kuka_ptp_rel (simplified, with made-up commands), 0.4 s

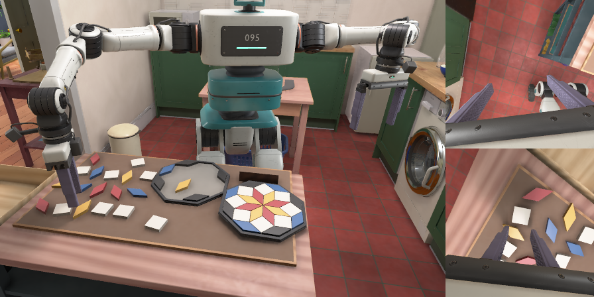R joints 99 61 -118 65 -77 74 -99, 502 -517 52, 0 1 -100, -98 -18 0, 51. L joints 115 81 -107 123 -82 94 -127, 350 360 167, 0 0 -100, 20 -98 0, 128. Torso joints 257. Base. Camera 1180 -199 545, -88 9 -48, 10 100 1

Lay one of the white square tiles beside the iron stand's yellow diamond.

R: PTP_REL {A1 -2.13, A2 -2.19, A3 -0.73, A4 -8.89, A5 3.65, A6 -0.70, A7 -4.87}
L: PTP_REL {A1 0.11, A2 -0.04, A3 0.08, A4 -0.10, A5 0.14, A6 0.15, A7 -0.05}
SET_torso({t1 -1.2})
